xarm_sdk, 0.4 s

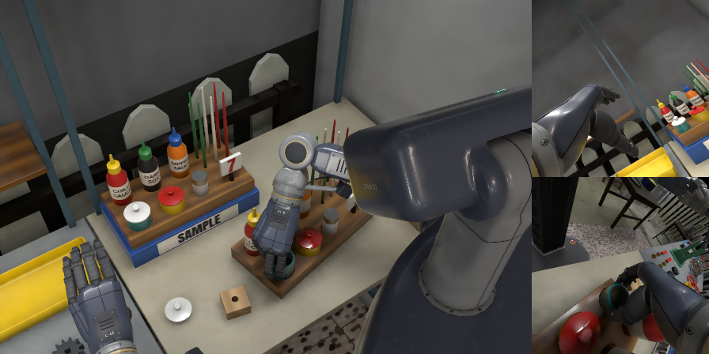R 370 -216 69, 3 0 -100, -26 97 -1, 44, tips 15 12 124, 25 71 126, 6 72 125, -10 42 56, -22 42 51. L 507 79 254, 75 -43 -50, -43 25 -87, 96, tips 15 12 123, 21 -106 124, 4 -106 125, -13 -107 122, -28 -104 102. Base. Camera 2 336 1070, 39 -54 -75, -81 -59 0
right.set_servo_cartesian([369.6, -216.4, 69.0, -179.7, 1.7, -165.0])
right.set_gripper_position(393)
right.move_thumb(15.3, 11.9, 124.4)
right.move_index(24.5, 71.1, 125.6)
right.move_middle(6.2, 71.5, 125.2)
right.move_ring(-9.8, 42.2, 56.1)
right.move_little(-21.9, 41.7, 50.9)
left.set_servo_cartesian([507.4, 79.4, 254.4, -119.9, 0.0, -120.1])
left.set_gripper_position(850)
left.move_thumb(15.0, 12.0, 123.1)
left.move_index(21.1, -105.7, 124.2)
left.move_middle(4.0, -106.3, 125.3)
left.move_ring(-12.5, -106.9, 121.6)
left.move_little(-28.1, -104.4, 102.2)
base.move(0.0, 0.0, 0.0)

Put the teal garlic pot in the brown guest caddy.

right.set_servo_cartesian([369.3, -216.2, 59.6, -179.7, 1.7, -164.9])
right.set_gripper_position(260)
right.move_thumb(17.4, 35.2, 120.4)
right.move_index(22.6, 57.8, 122.5)
right.move_middle(5.5, 61.2, 122.0)
right.move_ring(-9.9, 42.3, 55.9)
right.move_little(-21.6, 41.7, 50.8)
left.set_servo_cartesian([507.4, 79.2, 254.5, -119.9, 0.0, -120.1])
left.move_middle(4.0, -106.2, 125.3)
base.move(-0.1, -0.1, 0.0)
